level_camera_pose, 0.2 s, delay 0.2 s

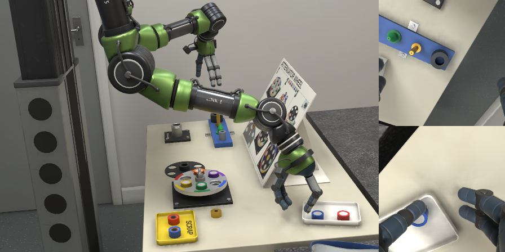R 216 692 1290, 0 100 0, -82 0 58, 37, tips 0 -28 145, 12 27 146, -12 27 146. L 24 558 2025, 0 100 0, -41 0 91, 126, tips 0 75 145, 12 -74 147, -12 -74 147. Base. Camera 743, -2 34 94, 100 7 0
R554673573500600500418500558037t500500500i500500500m500500500 L506639756500600500459500591126t500500500i500500500m500500500 B500500500

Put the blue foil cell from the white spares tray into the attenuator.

R554673573500600500418500558038t500501500 B553508500
